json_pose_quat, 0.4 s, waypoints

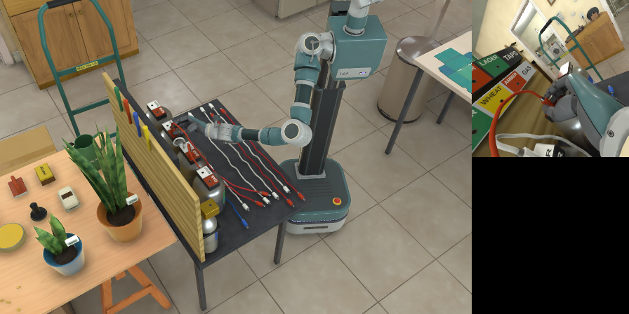R 167 -716 918, 34 -93 -13, -93 -35 10, 11, tips 16 34 124, 24 60 126, 5 58 125, -10 43 56, -22 42 51. Base. Camera 1500 -565 2334, -64 5 -77, 7 100 1
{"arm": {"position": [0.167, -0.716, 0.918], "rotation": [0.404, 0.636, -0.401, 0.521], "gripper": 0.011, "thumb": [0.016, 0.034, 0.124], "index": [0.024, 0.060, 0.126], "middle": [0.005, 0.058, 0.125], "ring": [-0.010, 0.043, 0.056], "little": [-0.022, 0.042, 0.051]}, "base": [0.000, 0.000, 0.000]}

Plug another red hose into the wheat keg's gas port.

{"arm": {"position": [0.166, -0.717, 0.907], "rotation": [0.406, 0.642, -0.397, 0.514], "gripper": 0.000, "thumb": [0.020, 0.066, 0.109], "index": [0.021, 0.043, 0.119], "middle": [0.005, 0.041, 0.117], "little": [-0.021, 0.041, 0.052]}, "base": [0.000, 0.000, 0.001]}
